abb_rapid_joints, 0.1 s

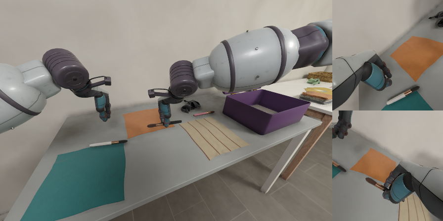R joints -13 133 54 121 71 -60 80, 734 -153 907, 1 1 -100, 100 0 1, 12, tips 22 40 153, 30 71 154, 6 72 154. L joints 122 42 -68 109 60 -88 56, 803 110 939, 1 0 -100, -100 9 -1, 0, tips 22 -46 153, 30 -67 155, 5 -65 154. Torso joints 239. Base. Head -16 28. Camera 278 -25 1213, 85 -24 -47, -28 -96 0
T_ROB_R: MoveAbsJ [-13.1,133.3,54.2,121.1,71.0,-59.8,79.6], vmax, fine, tool0;
T_ROB_R: g_MoveTo 11.7;
T_ROB_R: Set_thumb [21.6,39.7,153.1];
T_ROB_R: Set_index [30.0,71.5,154.3];
T_ROB_R: Set_middle [5.8,72.2,154.1];
T_ROB_L: MoveAbsJ [122.1,42.4,-67.9,108.9,59.5,-88.0,55.9], vmax, fine, tool0;
T_ROB_L: g_MoveTo 0.0;
T_ROB_L: Set_thumb [21.6,-46.2,152.9];
T_ROB_L: Set_index [29.9,-67.4,154.7];
T_ROB_L: Set_middle [5.4,-65.1,154.1];
Set_torso [238.8];
Set_base [0.0,0.0,0.0];
Set_head [-16.1,27.8];

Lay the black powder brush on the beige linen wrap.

T_ROB_R: g_MoveTo 0.0;
T_ROB_R: Set_thumb [21.8,48.5,150.6];
T_ROB_R: Set_index [29.7,66.5,152.5];
T_ROB_R: Set_middle [6.0,69.4,153.1];
T_ROB_L: MoveAbsJ [122.1,42.4,-67.9,108.9,59.6,-88.0,55.9], vmax, fine, tool0;
T_ROB_L: Set_thumb [21.5,-49.6,152.6];
T_ROB_L: Set_index [29.9,-64.3,154.4];
T_ROB_L: Set_middle [5.3,-64.5,154.1];
